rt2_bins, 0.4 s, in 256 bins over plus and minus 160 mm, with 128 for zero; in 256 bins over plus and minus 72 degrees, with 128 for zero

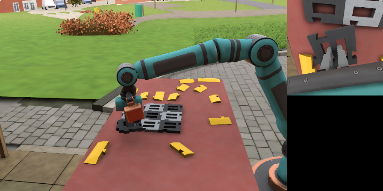R 834 304 870, 0 1 -100, -91 -41 0, 13. Base. Camera 468 1278 1407, 27 -89 -37, -96 -28 -4

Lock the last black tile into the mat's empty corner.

0 147 47 124 128 128 63 255 128 128 128
